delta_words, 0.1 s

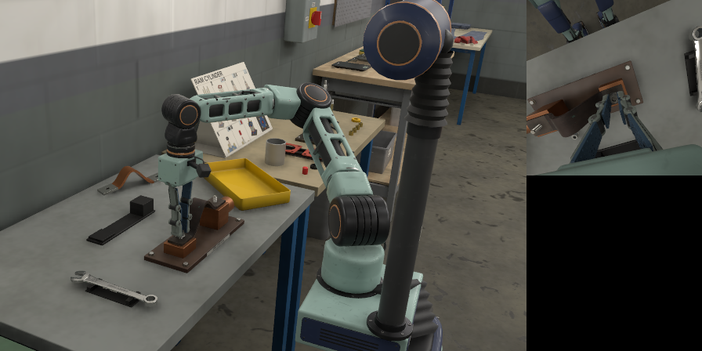R -156 624 1220, 1 100 0, -49 0 -87, 16. Base. Camera 704, 2 37 93, 100 -7 0

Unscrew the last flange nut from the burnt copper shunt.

R left 1 up 1 away 1 ccw 26 close 7 B500500500
